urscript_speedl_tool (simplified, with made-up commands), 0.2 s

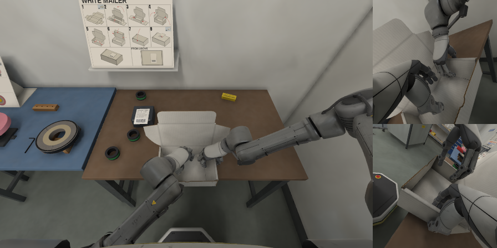R 120 747 341, 7 100 -1, -100 7 3, 38, tips 15 26 134, 25 79 135, 7 83 135, -11 81 131. L -7 677 303, 7 99 13, -56 15 -82, 59, tips 12 -13 134, 25 -88 136, 6 -89 136, -11 -89 131. Base. Head 0 52. Camera 780, 0 78 62, 100 0 0

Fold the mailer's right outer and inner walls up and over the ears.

right: speedl(in_tool([-0.001, -0.012, 0.023, 0.00, 0.00, 0.00]), a=5)
right: rq_move(177)
right: set_thumb([0.002, 0.006, 0.004])
right: set_index([0.000, -0.008, 0.000])
right: set_middle([0.000, -0.006, 0.000])
right: set_ring([0.000, 0.000, 0.000])
left: speedl(in_tool([0.118, -0.009, -0.062, 0.23, -0.26, -0.75]), a=5)
left: rq_move(110)
left: set_thumb([0.000, 0.000, 0.000])
left: set_index([0.000, 0.000, 0.000])
left: set_middle([0.000, 0.000, 0.000])
left: set_ring([0.000, 0.000, 0.000])
set_base([0.000, 0.000, 0.00])
set_head([0.00, 0.00])
